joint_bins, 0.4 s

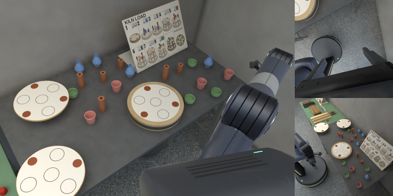R joints 67 23 75 0 83 -67, 232 -406 273, 0 0 -100, 0 -100 0, 110. Torso joints 426. Base. Camera -52 279 974, 54 -38 -75, -51 -86 7

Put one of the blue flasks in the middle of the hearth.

128 128 128 128 128 128 255 128 166 77 136
